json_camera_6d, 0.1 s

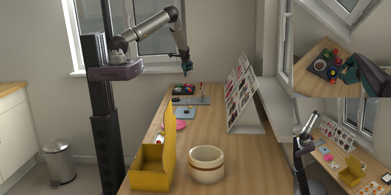R 289 -168 2146, 10 94 32, 27 -33 91, 0, tips 15 38 124, 16 55 125, 6 44 70, -10 41 62, -21 40 56. Base. Camera 719, -10 -94 -32
{"arm": {"position": [0.289, -0.168, 2.146], "rotation": [-0.959, 0.002, 0.282, 0.265, -0.332, 0.905], "gripper": 0.000, "thumb": [0.015, 0.038, 0.124], "index": [0.016, 0.055, 0.125], "middle": [0.006, 0.044, 0.070], "ring": [-0.010, 0.041, 0.062], "little": [-0.021, 0.040, 0.056]}, "base": [0.000, 0.000, 0.000]}

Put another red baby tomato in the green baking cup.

{"arm": {"position": [0.278, -0.166, 2.178], "rotation": [-0.969, 0.017, 0.246, 0.227, -0.335, 0.915], "gripper": 0.000, "thumb": [0.015, 0.036, 0.125], "index": [0.016, 0.057, 0.126], "middle": [0.006, 0.044, 0.074], "ring": [-0.010, 0.041, 0.066], "little": [-0.021, 0.039, 0.059]}, "base": [0.000, 0.000, 0.000]}
